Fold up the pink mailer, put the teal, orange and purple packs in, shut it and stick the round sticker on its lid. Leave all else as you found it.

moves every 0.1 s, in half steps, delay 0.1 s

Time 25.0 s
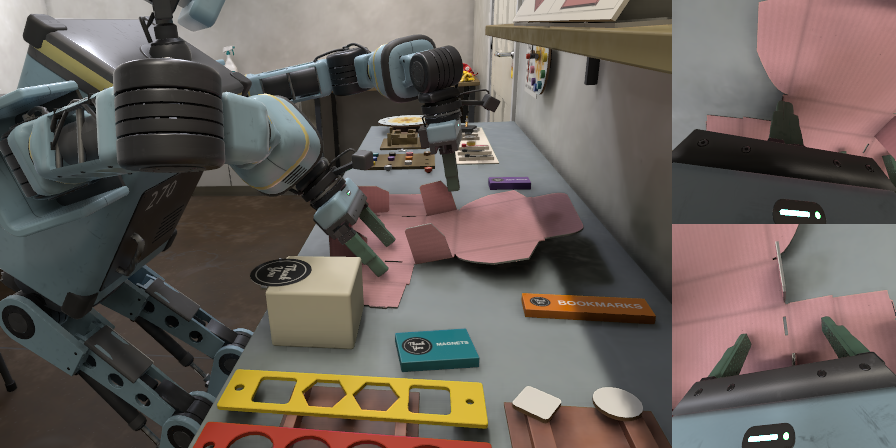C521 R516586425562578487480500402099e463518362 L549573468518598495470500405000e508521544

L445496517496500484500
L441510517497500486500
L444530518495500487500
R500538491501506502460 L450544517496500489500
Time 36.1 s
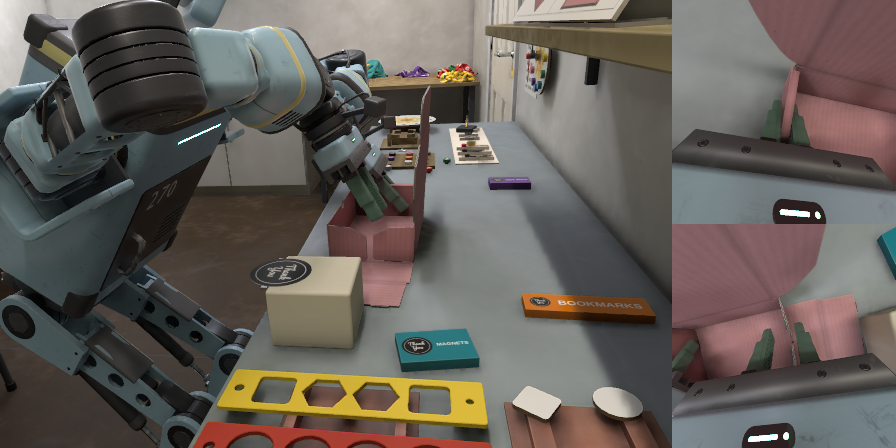C521 R514568425546588489476500403030e458506362 L529584474562577484475500403009e507525558

L507502528
R500500500503500501495 L513502552500498500500
R504500502511498503500 L516502565
R505502504522496506495 L516502565500498500500e476500564
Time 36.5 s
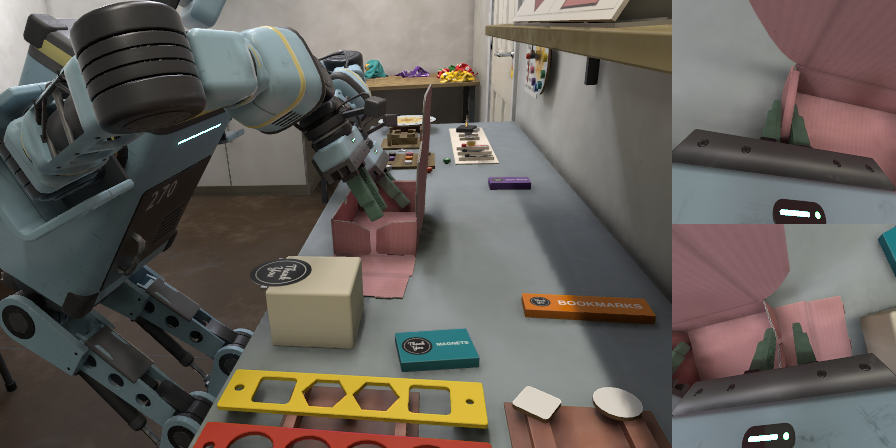C521 R514568425545589492477503403025e457507361 L531584483562577484476500403009e504526568

R505506504527494508500 L516502565500496500500e474498563
R505504504526494506495 L518502564e471500562
R506504506526494506500 L518502564e468500557
R506506506527492508495 L517502566503498501500
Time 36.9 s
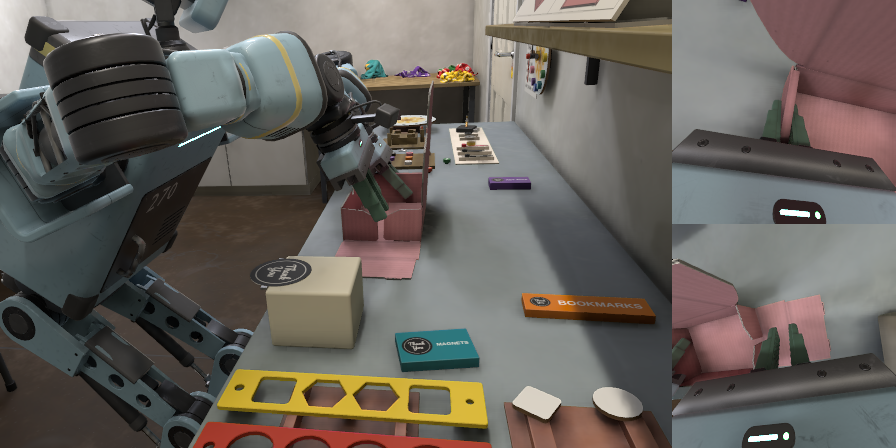C521 R515569426541591509479519404015e454512356 L534584495563577485478499403009e499526578

R505510504526492509500 L516502565
R503514505526494509497 L516502565500496500500
R504514507527494508500 L516502565
R506518506527494508497 L516502560
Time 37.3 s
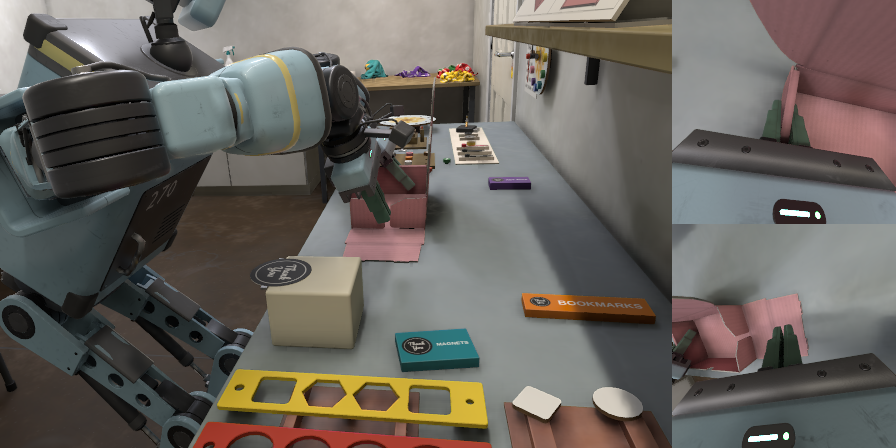C521 R516571428533589532483539410003e450520350 L538584511563577487480500402009e488528594

R505520504527494508500 L509502536
R505518504525494507500 L505502513
R503512501515496506500
L502502499500498500500
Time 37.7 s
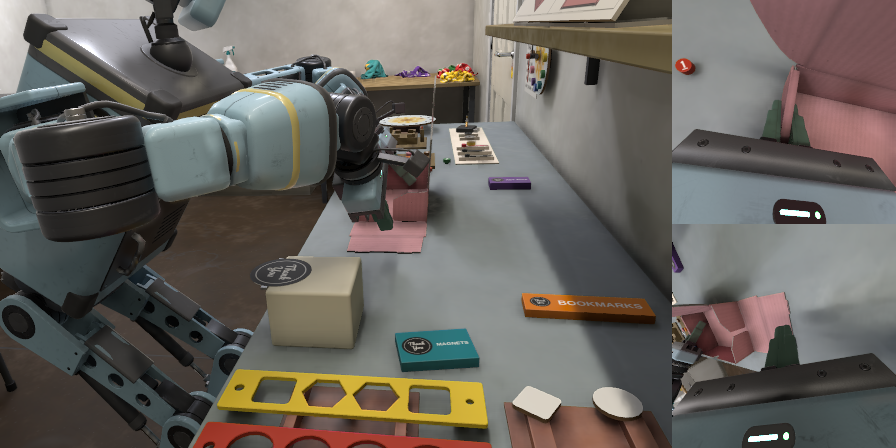C521 R517575428527584548484553417000e448527347 L539584516563577487480500402009e485529598

hold
hold
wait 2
R501534502512500498500e491524492 L501498502488500502495
R501564506522498494500e482546485 L502496503475500505500e473504529
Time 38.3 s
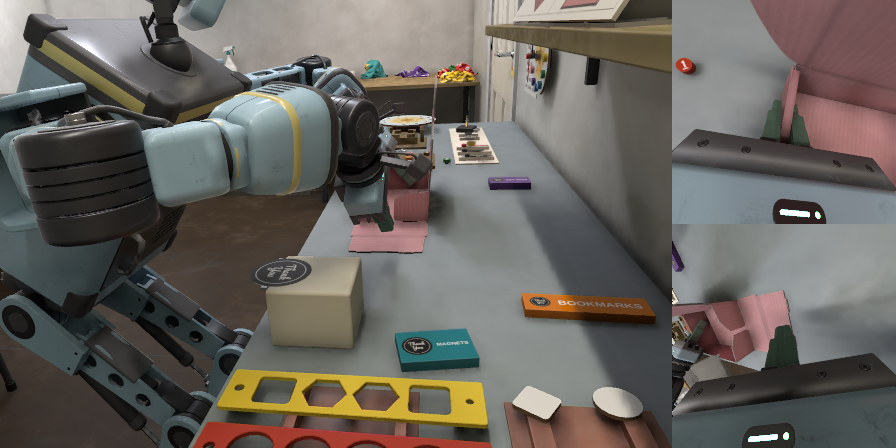C521 R517575429527583549484554417000e447529346 L539584516563577486480499402009e484529599

R502554512520498495500 L502494503475500505500
R506524522512500498500 L502494503483500503500
R508508539
R510500554
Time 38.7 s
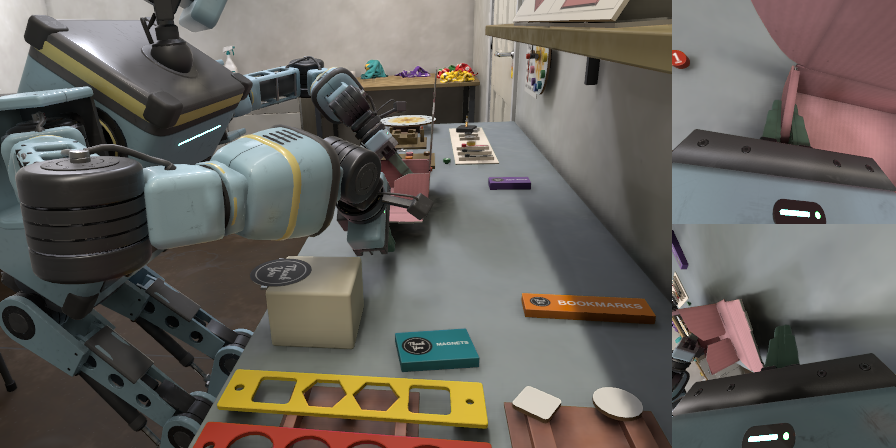C521 R518585432529576559486564425000e449535347 L540583517561576475481483403009e479530603

R511496560
R512496562 L500500500498500501500
R513498559497500499500e546486541
R511496556492500502500e545476543 L499500498502500499500
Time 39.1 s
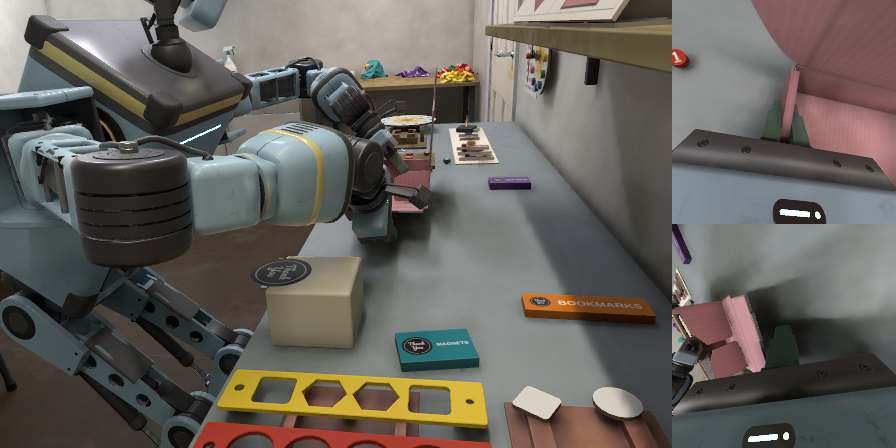C521 R520584445529576559486564424000e458533354 L540583517560576474481483403009e479530603

R507478540484500504500 L499500494510500497500
R505464525477500504514 L497502486517502497500
R506468519478504498500 L495508487518502499500
R507478521484506493530 L495514491515502498500
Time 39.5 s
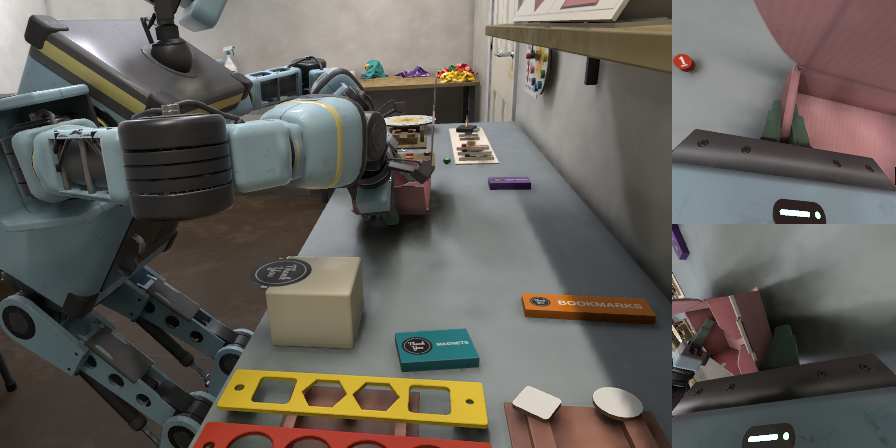C521 R522579453527583549484554417007e465524363 L540583517562576483481494402009e484529599

R508484523491506489500 L498514497511500499500
R511482524497508486509
R511464524498508485500
R512448521498508485500
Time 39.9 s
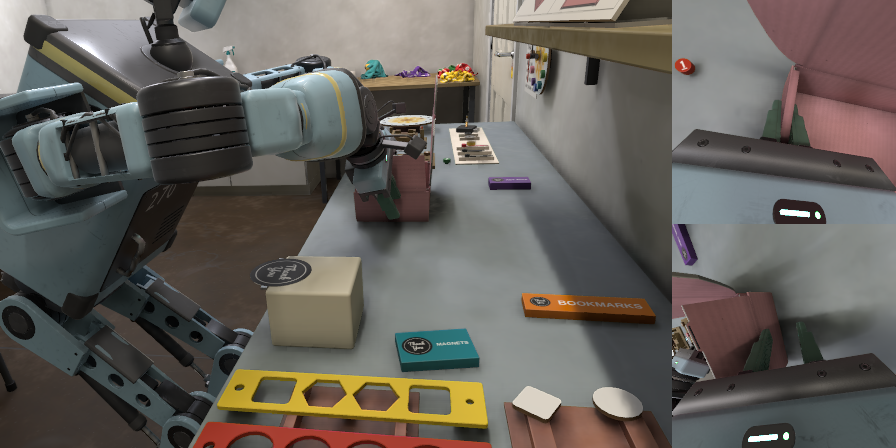C521 R524575458537583542484550415035e467519368 L540584516563576487481499402009e485528598

R513458527498510485500e508462526
R513480532497510486500e514472533 L498514501
R514496533497508486500
R514508529497508483500
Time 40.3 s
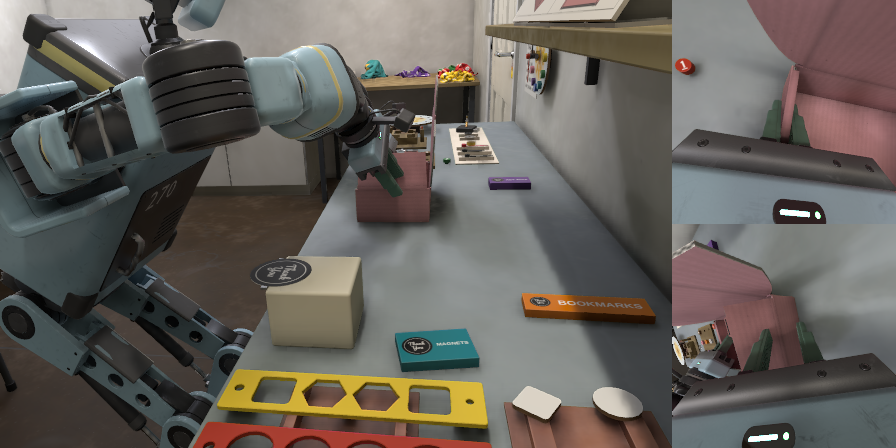C521 R526568463549579537484550415035e470514374 L540584516563576487481499402009e485528598

R514524520490510483500
R510536510479510484500
R509544508462508489500
R510550506446508494500
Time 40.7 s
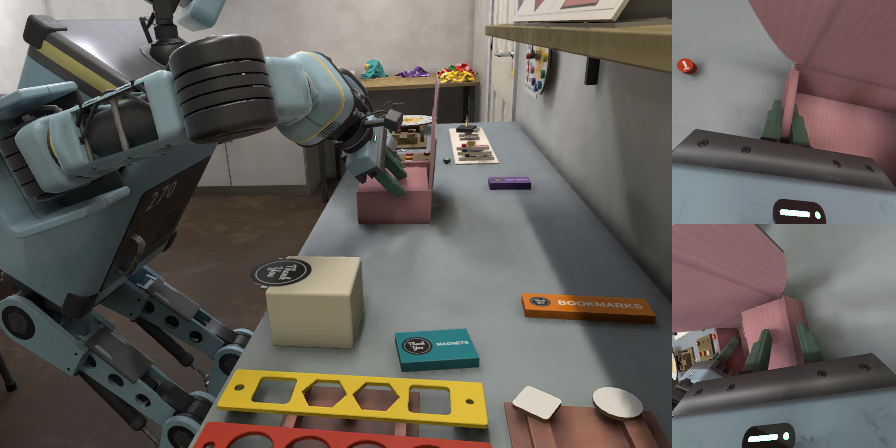C521 R528572467561576525484542411036e475513384 L540584516564576488482500402009e486528597

R508550507438506496500
R506550503437504499500
R503542498446502503500
R500532491458500508500e507496574
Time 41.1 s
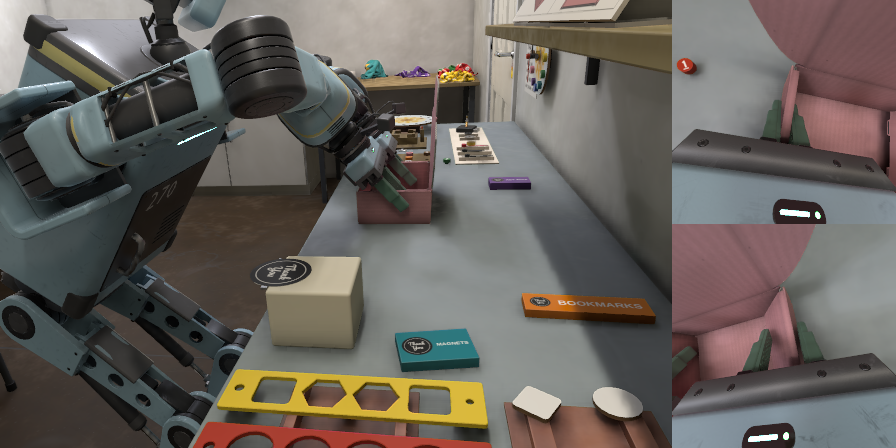C521 R530580469564577493482506402036e479510402 L540584516563576488482500402009e486528597

R500518491473500506500
R501504493486500503464
R501502493
R502502492497502502500
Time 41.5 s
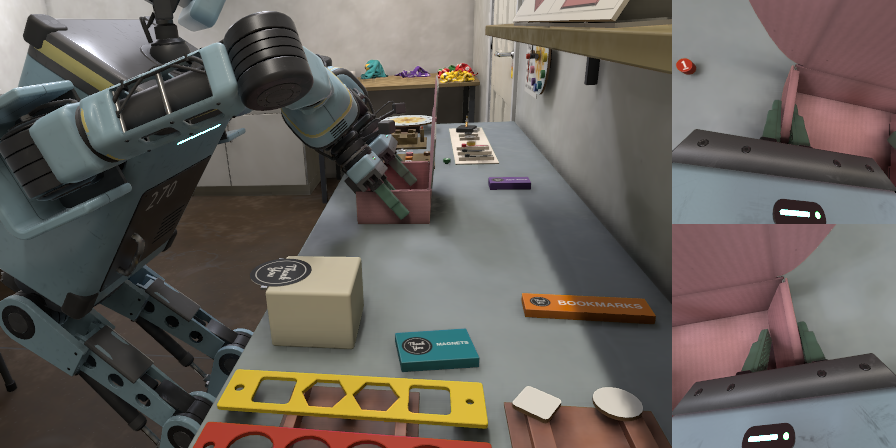C521 R529584467562575476482484403033e480509412 L540584516563576488481500402009e486528597

R501504497498502501500
R501506502500500500500
R502506499503502501500
R501506497503502501500
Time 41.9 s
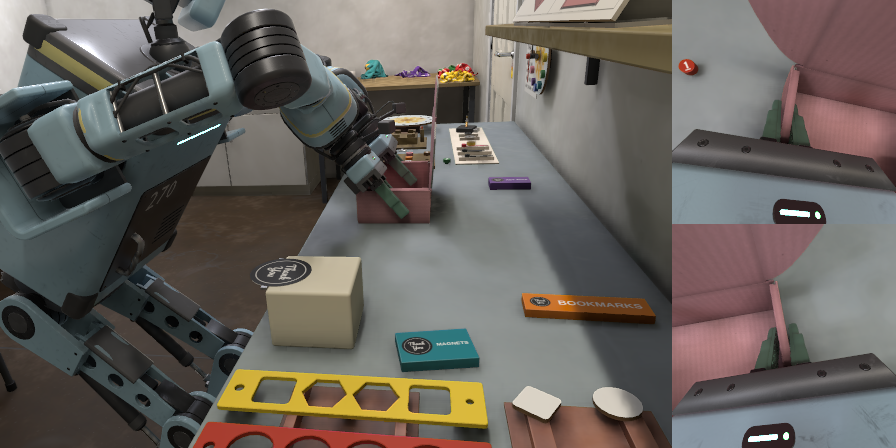C521 R529583466562576479483487402014e480509409 L540584517564576488481500402009e485528597

R502506496500502500500
hold
hold
R503506498506504499497
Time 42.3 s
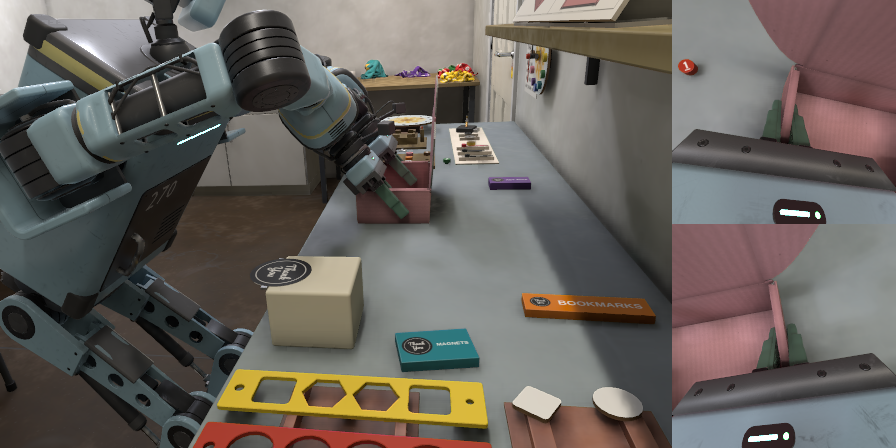C521 R529584466562576482483491402012e480509407 L540584517564576488481500402009e485528597

R503510501517504497500
R504524500512504498497
R503536498
R502536499
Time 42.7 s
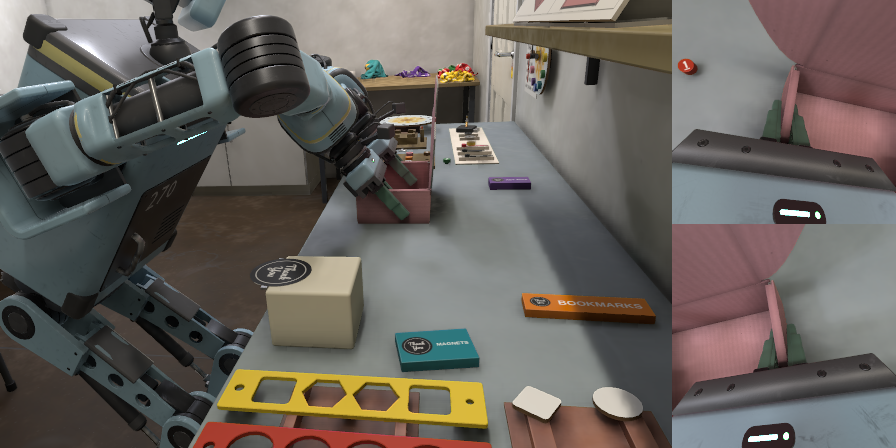C521 R529584466563577489482501402010e480510404 L540584516564576488482500402009e486528597

R502534499498500501512
hold
hold
hold
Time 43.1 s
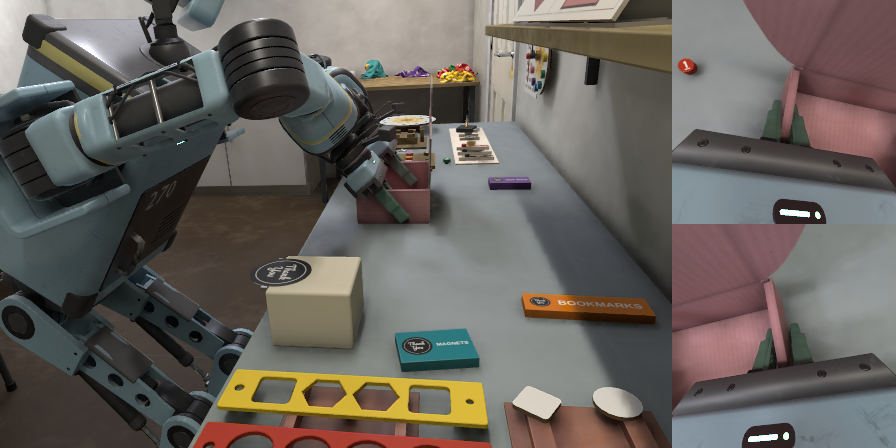C521 R529585466561578489482500402022e480511404 L540584516564576488482500402009e486528597

hold
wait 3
R505524497
R505506497
R506486499
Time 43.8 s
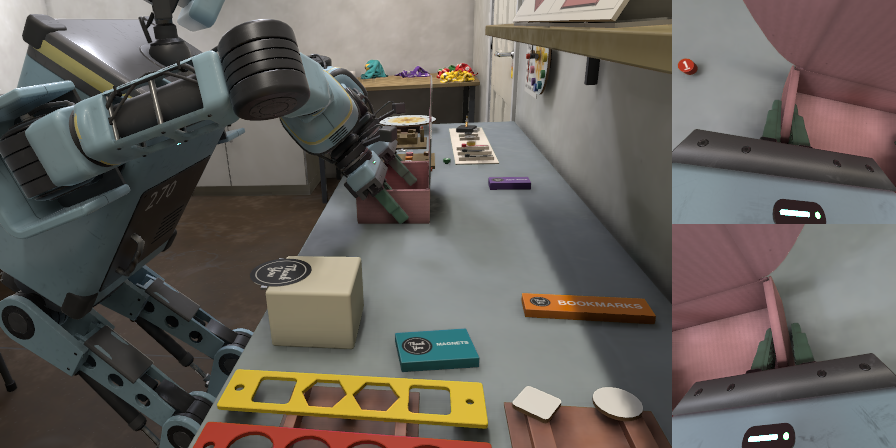C521 R529585466560579489482500402022e480511403 L540584516564576488482500402009e486528597

R506484499
R503490501
hold
hold
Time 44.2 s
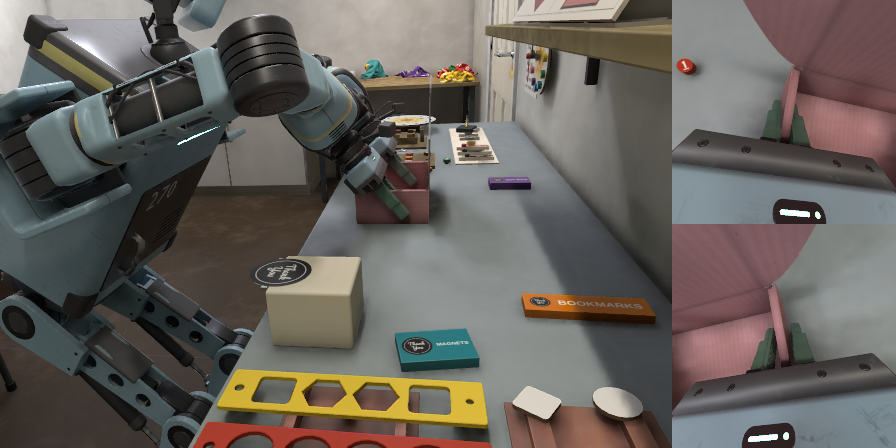C521 R529583466562577488482500402022e479510404 L540584516564576488481500402009e485528597

R489468501502500508500 L499514498499500503505
R477434504504498519500 L499512498
R470420503504498523500 L500508500
R470428496505500520500 L498502497
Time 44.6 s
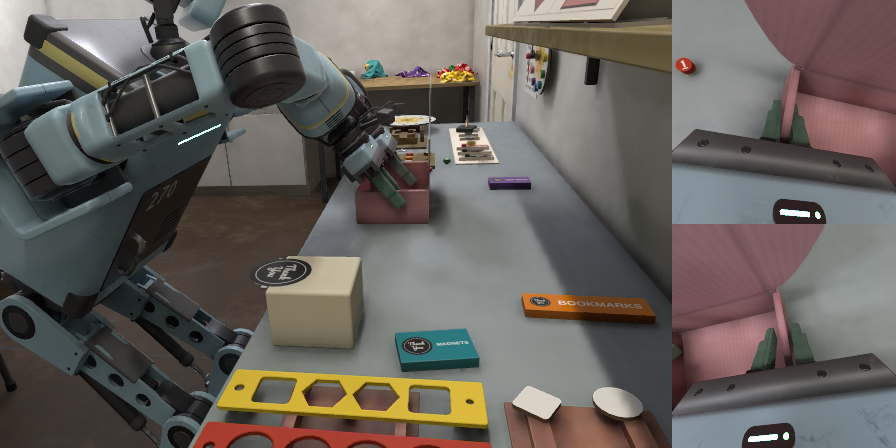C521 R526574467556582490482500402022e477504400 L540584516563577488481500402009e485528597

R471452457503500514500 L493502472500502500500
R472478415e464480417 L487500445e537490456
R471488392 L485500433e545488445
R471490392499502503500 L486500434e543492441
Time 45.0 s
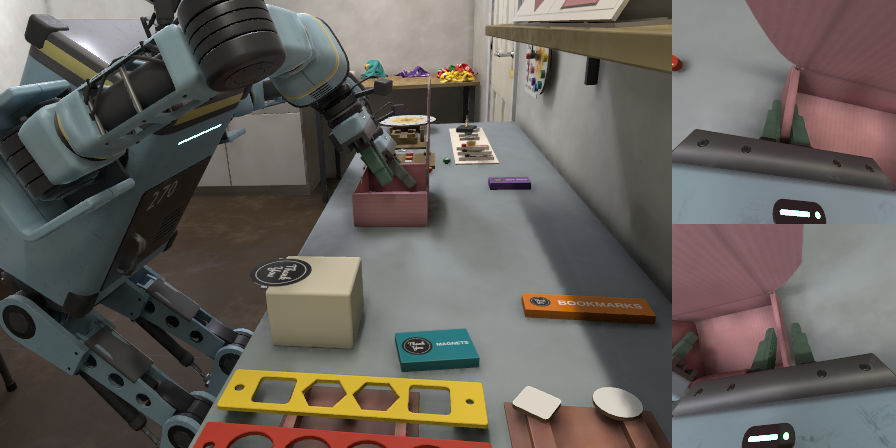C521 R520565454549587492482500402022e469499384 L538584508563577487480499402009e492527590

R470490395499502503500e452524396 L485502437501502502500e537494440
R472490394e448536396 L484500435e541494438
R472492390499502503500e434526404 L485500433502502499500e532498436
R474488393e426518413 L486500434e531498434
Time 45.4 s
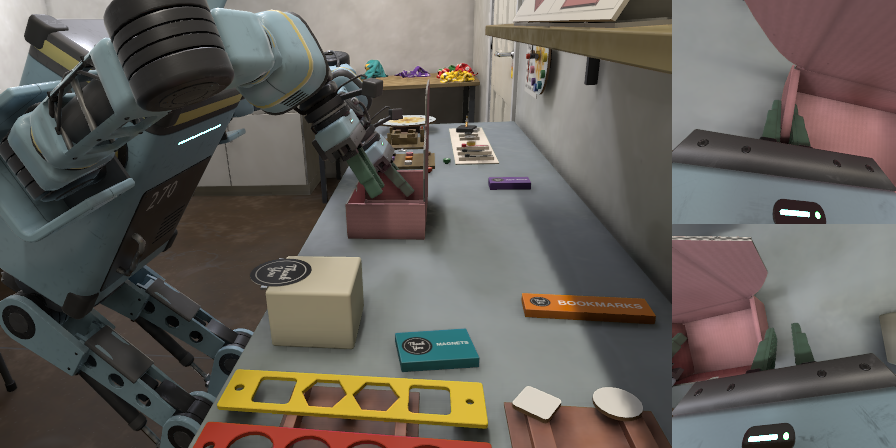C521 R513562431548587491482500402022e457504362 L534584494562577487479500402009e500526576

R475490395499500503500e426538418 L485502437500502500500e528498436
R487490397500500504500e429542428 L486500439e525498438
R528494411 L492500461
R569496431501502502500 L498500488500500500515
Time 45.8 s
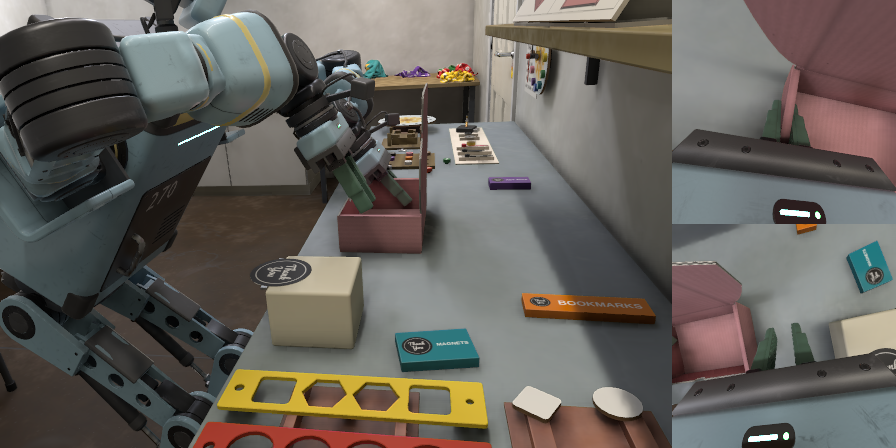C521 R510560408546589492482501402022e443511347 L531584481563577486478500402009e505525564

R592500448499502503500
R602500456499502503537
R605504459e545504530
R604512460e546508532 L496494500501500502500
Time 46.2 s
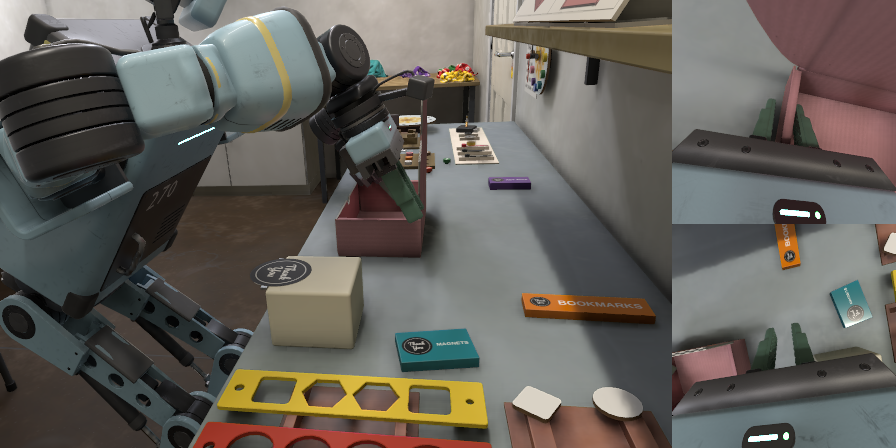C521 R530560397544590492480500402030e450514351 L531584481563577486479500402024e505525564

R600526462500502500500e550516536 L483462503501500511500
R598538463e552522539 L472430507505500520500
R596542466500500500500 L480418521505498525500
R596544466499500503500 L499424535505498525500
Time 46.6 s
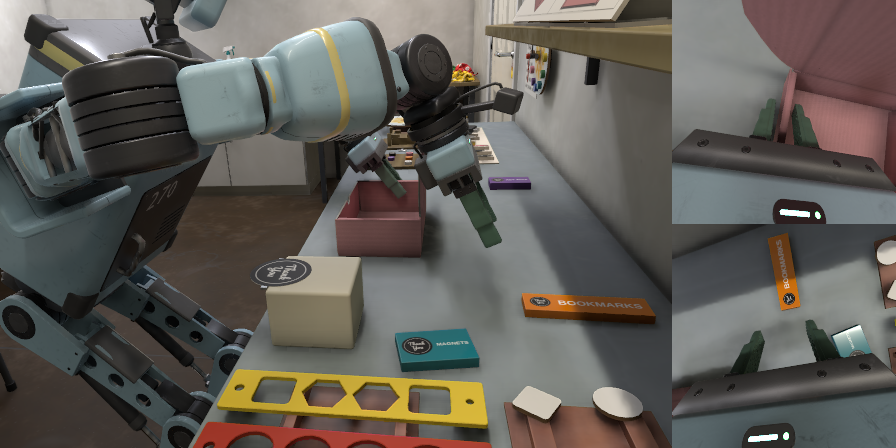C521 R551566388543590492480500402059e461518359 L527574482555583488479500402024e503517566

R589544470 L525452548504498519500
R582540474 L547476554502500512500
R563530481 L557484560502500508500
R530514492 L563484563502500508500e480502541
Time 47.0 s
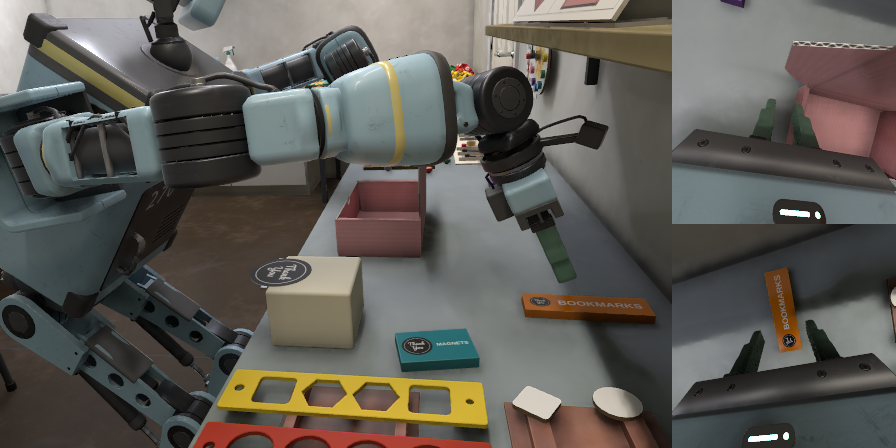C521 R570575381541591491480500402059e472526373 L534564492544589491479500402024e499516576

L568486563500500509538e483500530
L574488562501500511500
R501498502500502500500 L579502550503500510500
R501500502 L586518530503498510500
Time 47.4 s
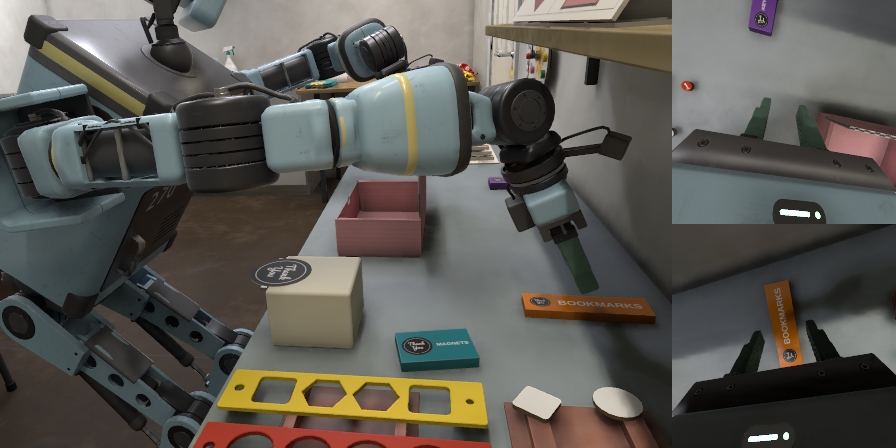C521 R571575381542590491480500402059e472526374 L550561506537592492480500402051e496518580

L590532513503500510500
L591536506502500508500e527512450
L590536504502500508500
L592536503502500508500
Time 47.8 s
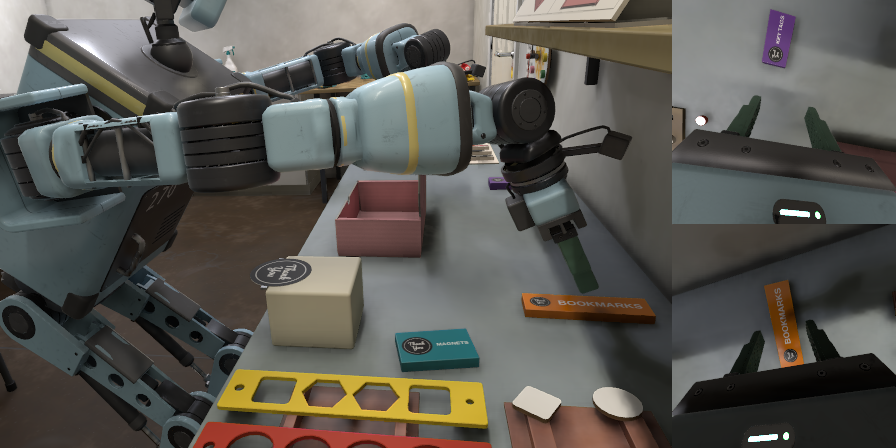C521 R572575381541591491479500402059e473526374 L569568509530595494480500402062e502521570

L584534503502500508500
L572528501501500506500
L562524499502500503500
L547520498501500502500
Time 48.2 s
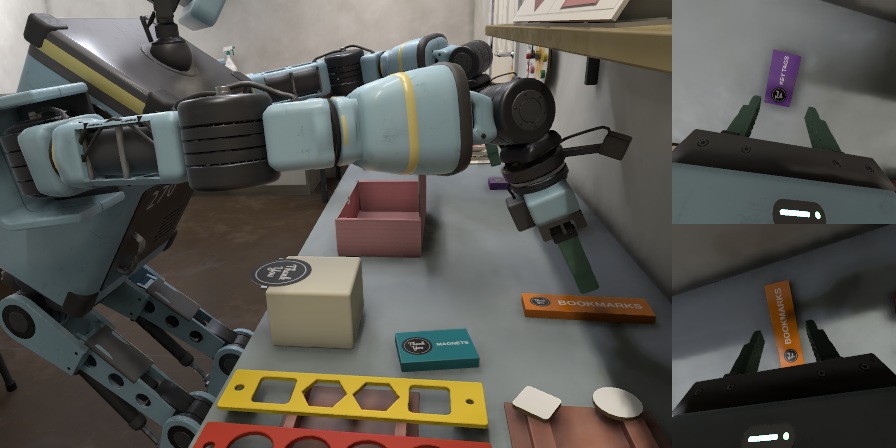C521 R572576381541591491479500402059e473526374 L585574510525597494480500402062e507525557

L524510498
hold
hold
hold
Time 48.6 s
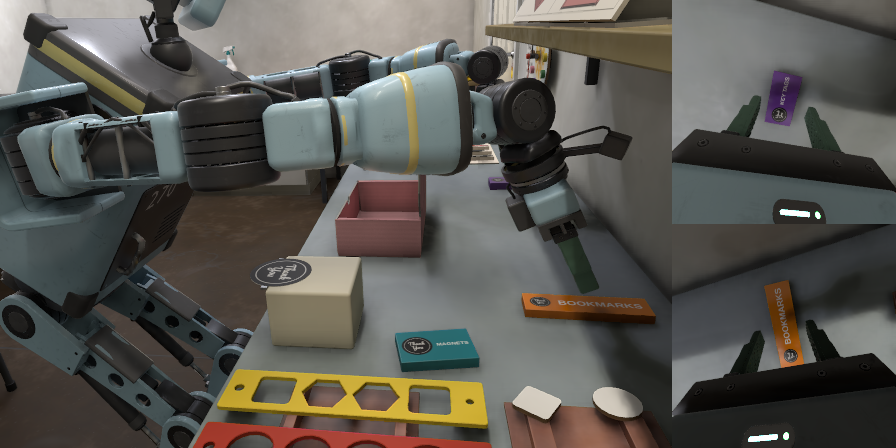C521 R572575381541591491479500402059e473526374 L591577510524597495480500402062e509527548

hold
hold
L498498501
hold
hold
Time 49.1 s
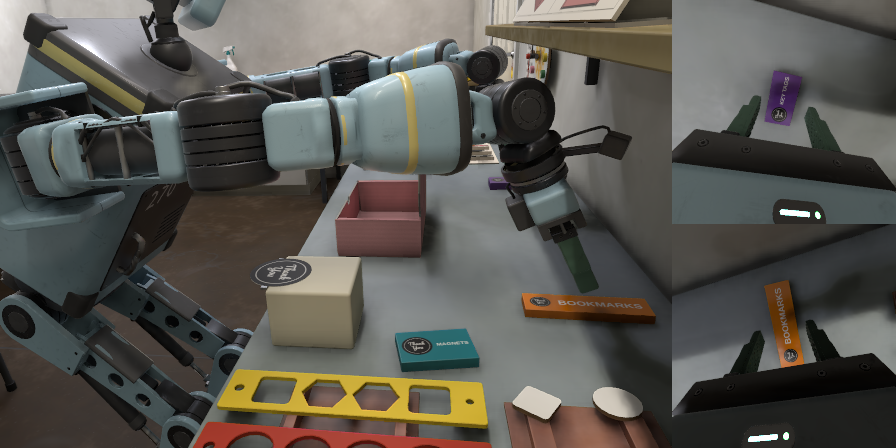C521 R572576381541591491479500402059e473526374 L591576510524597495480500402062e509527549

hold
R504520500500500500494 L504520500501498502494
R509542500500502500500 L509542500
R512552500 L511552499
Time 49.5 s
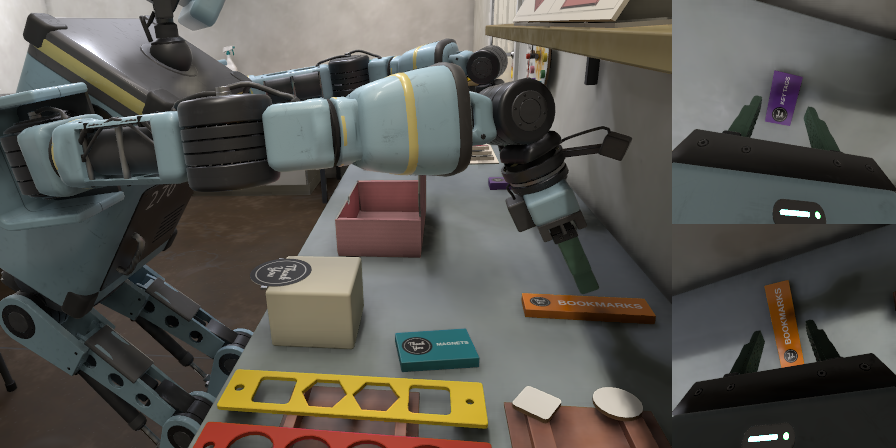C521 R572577381542591491479500402057e473527374 L591578511524597495480500402056e509528548

R511546499500502500494 L507546501500500500494
R504530500 L503528501
R502512499500500500494 L502512499500500500494
hold
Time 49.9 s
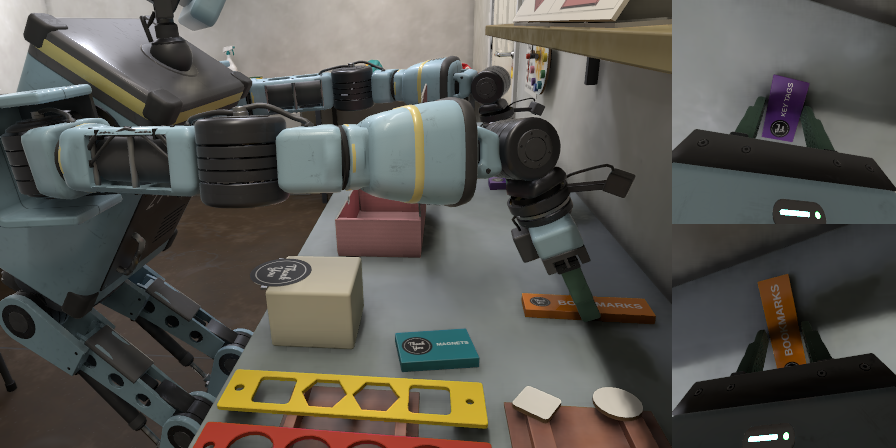C521 R574586381541591490478500403042e475532377 L593587510523597495481500402045e509533545

R500500500500500500494 L500502500500500500494
hold
hold
hold
R500500500500500500504 L493456499500500500504
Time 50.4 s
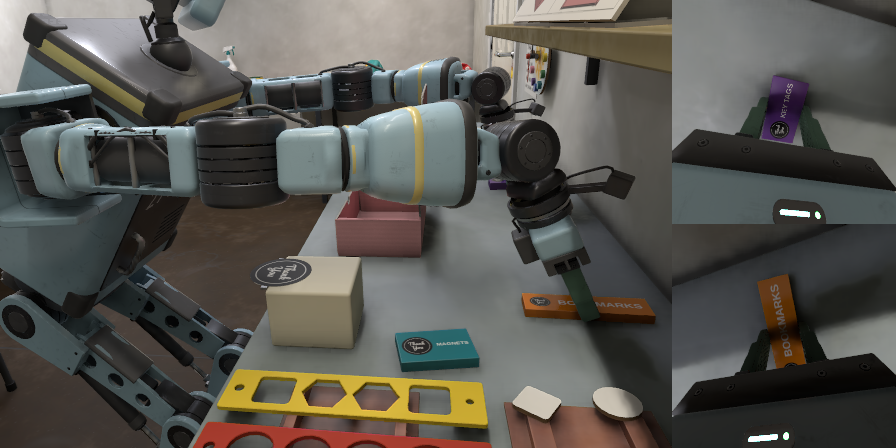C521 R574586381541591490478500403040e475532377 L593587510523597496481500402044e509533545

L482416501e496450525
L462422501e488450555
L439460502e485470575
L427478505e480482583
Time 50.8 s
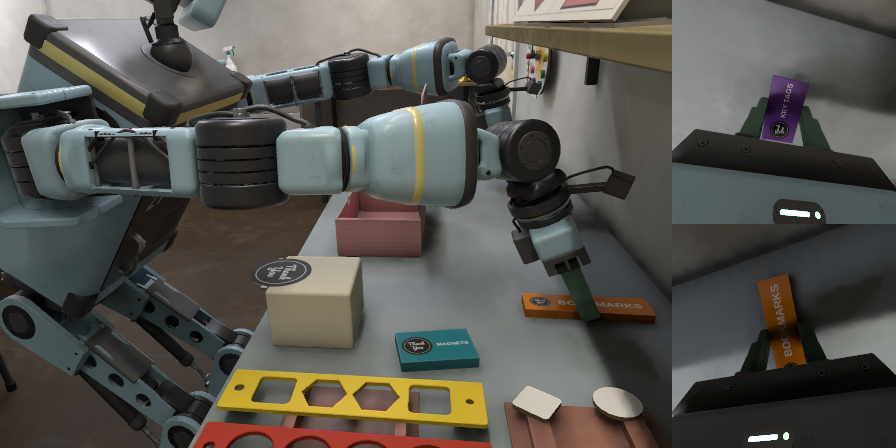C521 R574586381541591490478500403040e475532377 L588575510523597496481500402043e508525551

L413484505e475484585
L399486504500502500500e469486584
L393488506e467488576
L390486505e467488567
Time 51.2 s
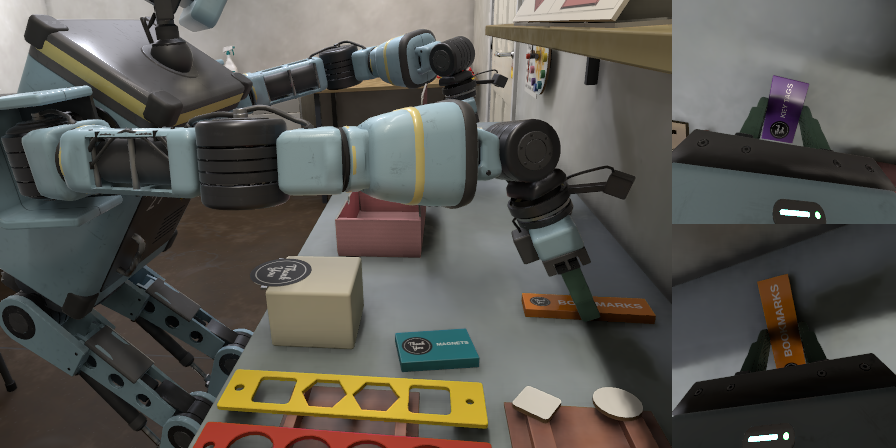C521 R574586381541591490478500403040e475532377 L567570511524597496480501402043e501521574

L390488505e467494560
L389486503e468492553
L392488499e473492541
L396488487e482490524
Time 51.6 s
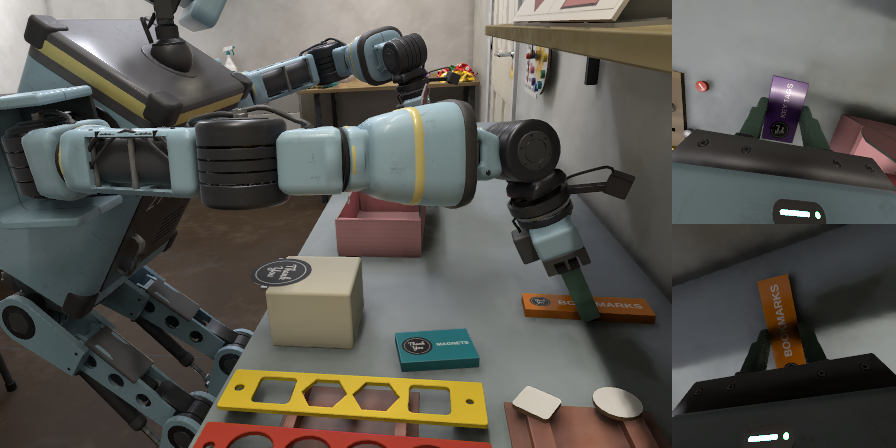C521 R574586381541591490478500403040e475532377 L543567512524597495480500402043e494519585

L417490455e506486485
L440492419e528478448
L462494397
L476494392
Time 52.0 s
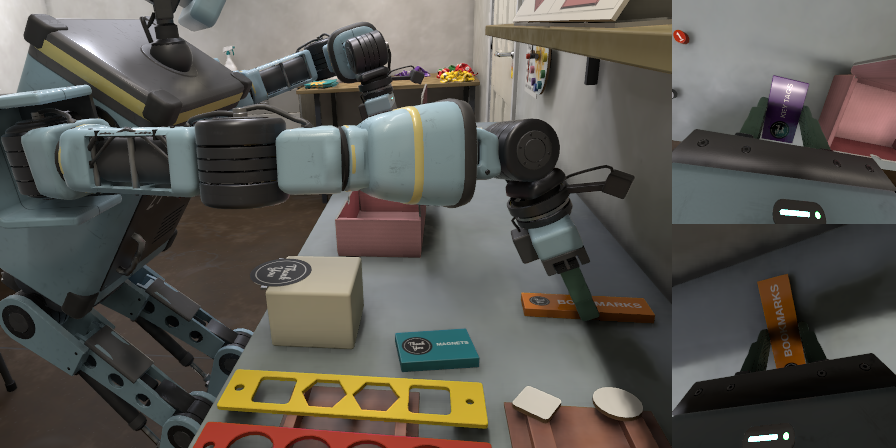C521 R574586381541591490478500403040e475532377 L527566500523597496480500402043e498515576

L479496390
L481496389e529484394
L482496391e520482394
L480498392e513486398
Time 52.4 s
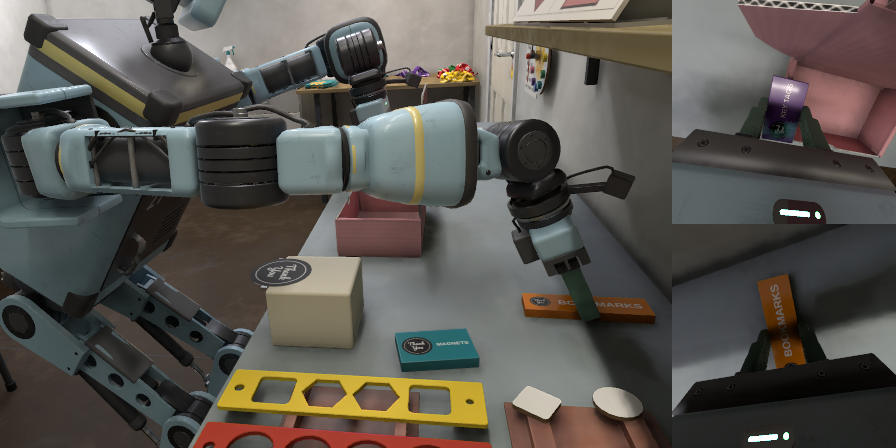C521 R574587381541591490478500403040e475532377 L522565476523597496480500402043e505512554

L480518401
L484542415
L492574449
L498592480499500498500
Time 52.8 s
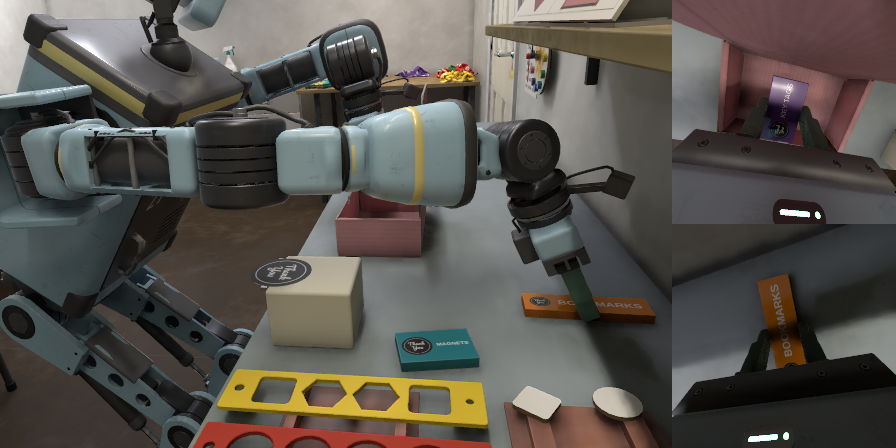C521 R574587381541591490478500403040e475532377 L519569458523597496480500402043e507513538

L501578497e508536493
L500550500e503520498
L500526500e502510503
L501512502500500500513
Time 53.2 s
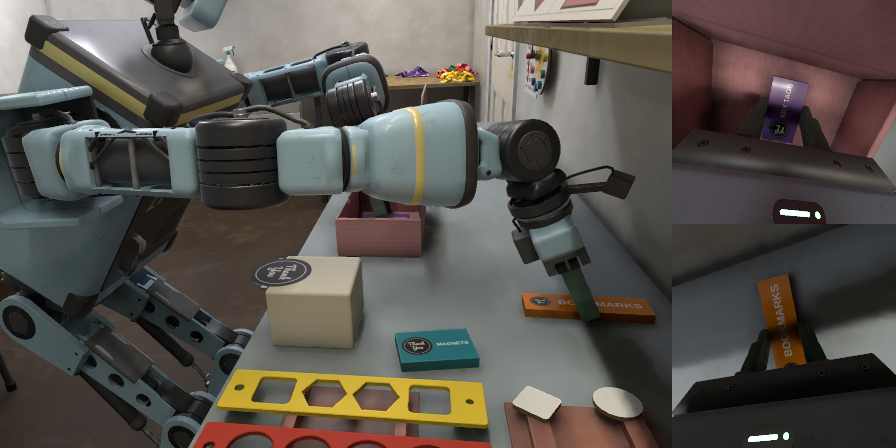C521 R574587381541591490478500403040e475532377 L518586455523597495480500402043e509521535

L501504502
hold
hold
hold
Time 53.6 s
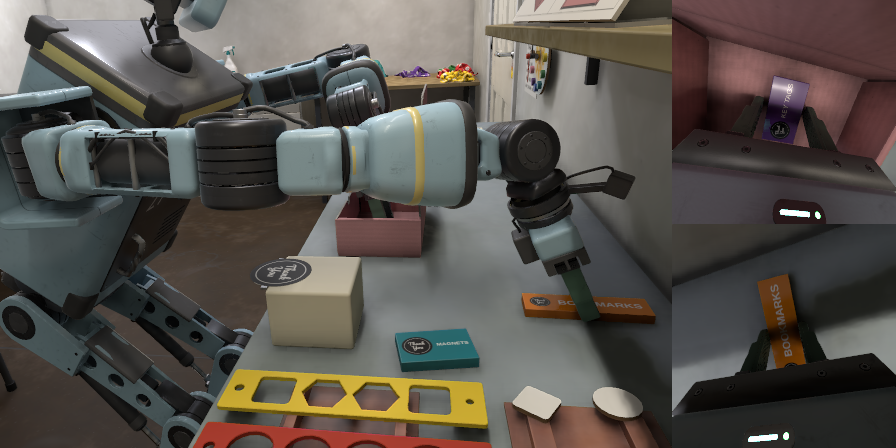C521 R574587381541591490478500403040e475532377 L518587455523597495480500402056e509522535

hold
L498494501
L498456501
L501416502
L504400511501500502500
L510412526500500504500e490456527
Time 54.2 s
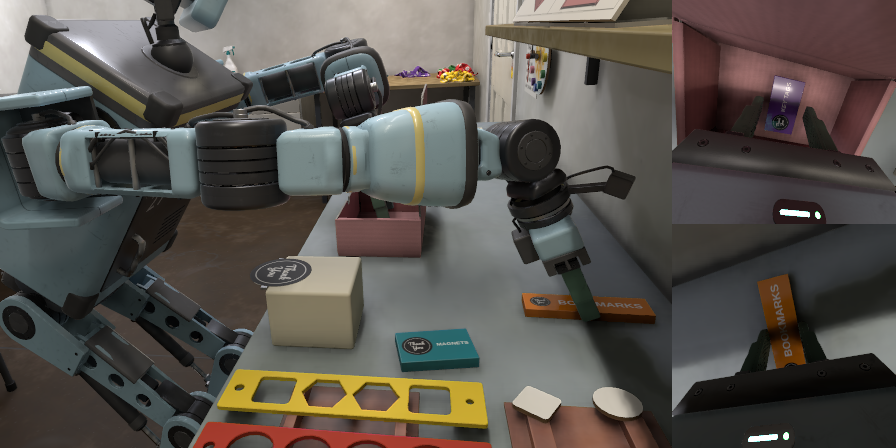C521 R574586381541591490478500403040e475532377 L518575456523597495480500402056e507515537

L523448556502500508500e494478554
L534484584501500511494e496500578
L536502597502500512500e495510584
L539496597502500512494
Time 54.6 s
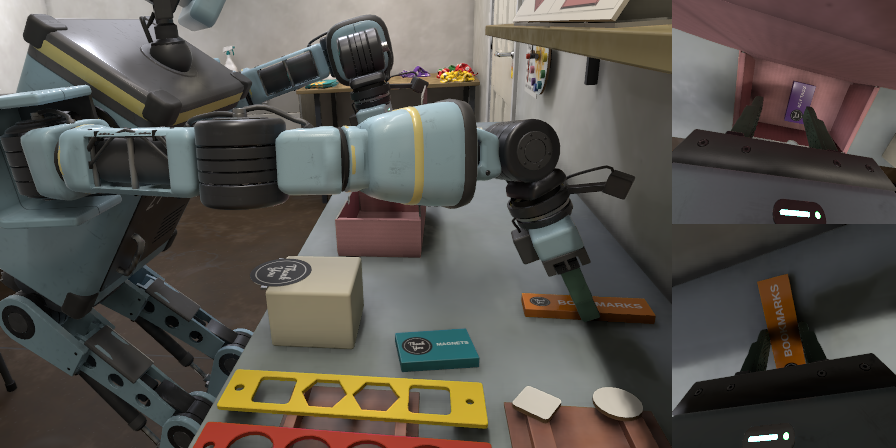C521 R574587381541591490478500403040e475532377 L524565470517598496480500402050e506513552

L535492595504500511500
L536486597504500511495
L537484594502500512500
L538486596502500512500e480502557
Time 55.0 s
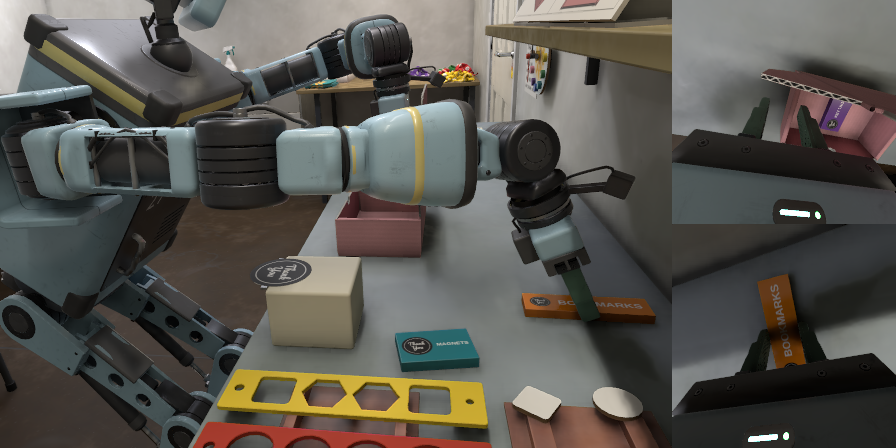C521 R574587381541591490478500403040e475532377 L532563491509600498480500402040e502516567

L536486597502500512500
L533486587502500512500
L521492553
L508496518
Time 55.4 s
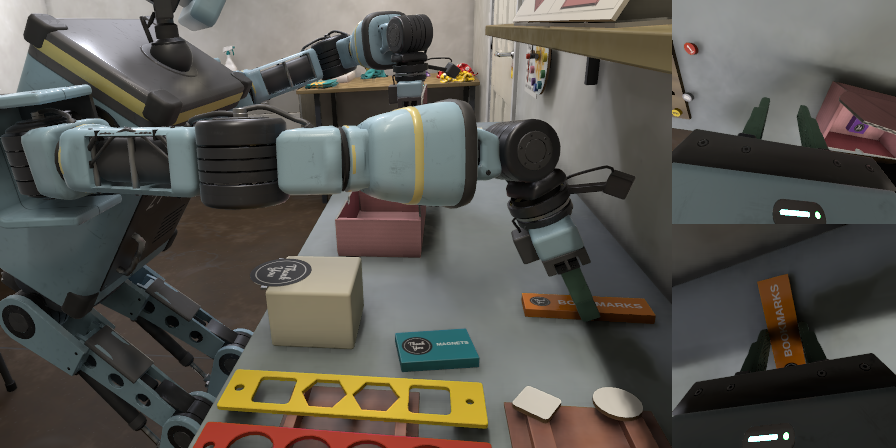C521 R574586381541591490478500403040e475532377 L540560510499600499480499402040e499517576

hold
L499500498
hold
hold
